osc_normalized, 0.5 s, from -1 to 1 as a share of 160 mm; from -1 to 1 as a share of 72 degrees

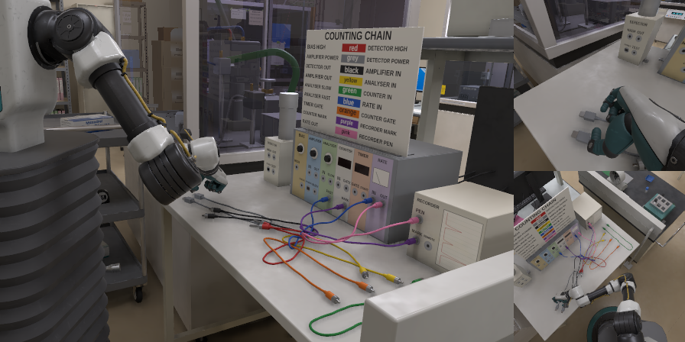R 391 -328 838, 25 49 -84, 86 -51 -4, 19, tips 17 23 106, 17 71 108, 6 43 74, -10 40 66, -21 40 59. Base. Camera -853 -670 1266, 95 13 -27, 14 -99 3

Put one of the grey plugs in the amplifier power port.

[0.021, 0.002, -0.006, -0.015, -0.022, 0.007, 0.61, 0.000, 0.000, 0.000, 0.000, 0.000, 0.000, 0.000, 0.000, 0.000, 0.000, 0.000, 0.000, 0.000, 0.000, 0.000, 0.001, 0.000, -0.001]
